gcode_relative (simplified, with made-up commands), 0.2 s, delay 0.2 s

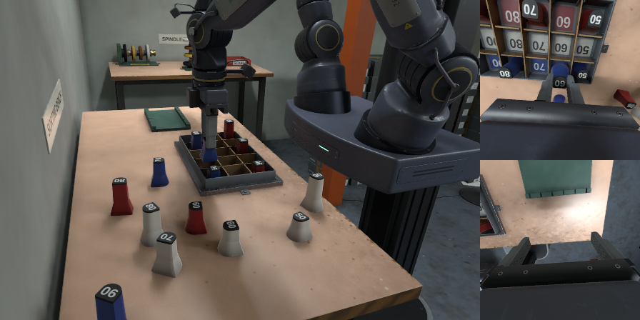R 341 -401 182, 0 0 -100, -1 -100 0, 110. L 441 7 87, -1 0 -100, 0 100 0, 23. Base. Camera 643 700 364, -34 -85 -41, -93 35 5

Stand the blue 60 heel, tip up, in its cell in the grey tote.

T2 G91 G1 X-0.4 Y0.2 Z-13.5 A0.0 B0.0 C0.0 S0.3
